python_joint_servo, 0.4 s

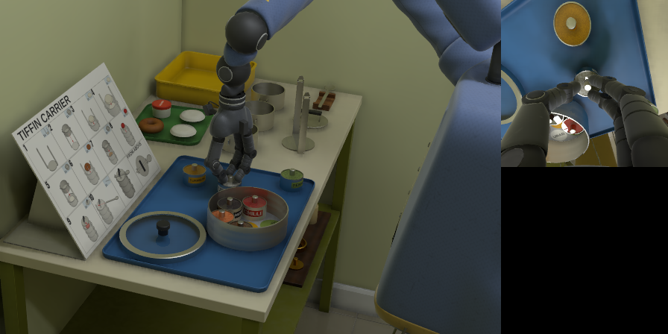R joints 122 26 -121 121 -63 17 -73, 636 -80 62, -1 0 -100, -27 -96 1, 12, tips 0 -18 176, 15 17 178, -15 17 178. Torso joints 555. Camera -228 1413 1011, 42 -77 -47, -86 -50 6
arm.servo_j([2.124, 0.458, -2.105, 2.111, -1.100, 0.290, -1.280])
arm.gripper.move(0.012)
arm.move_thumb(0.000, -0.018, 0.176)
arm.move_index(0.015, 0.017, 0.178)
arm.move_middle(-0.015, 0.017, 0.178)
torso.move(0.555)

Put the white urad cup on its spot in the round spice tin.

arm.servo_j([2.126, 0.456, -2.114, 2.111, -1.091, 0.287, -1.280])
arm.gripper.move(0.007)
arm.move_thumb(0.000, -0.014, 0.176)
arm.move_index(0.015, 0.012, 0.178)
arm.move_middle(-0.015, 0.012, 0.178)
